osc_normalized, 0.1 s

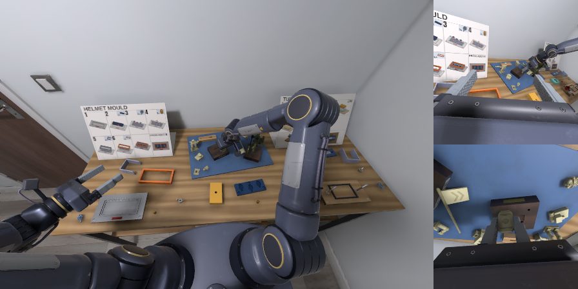R 559 -133 71, 31 12 -94, -33 95 1, 29. L 350 307 284, 75 -62 -22, -56 -78 29, 110. Base. Camera 48 -11 744, 62 -10 -78, -15 -99 0

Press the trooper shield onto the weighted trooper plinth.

[0.000, -0.001, -0.017, 0.001, 0.015, 0.000, 1.00, -0.002, 0.000, 0.001, 0.000, 0.000, 0.000, -1.00, 0.000, 0.000, 0.000]
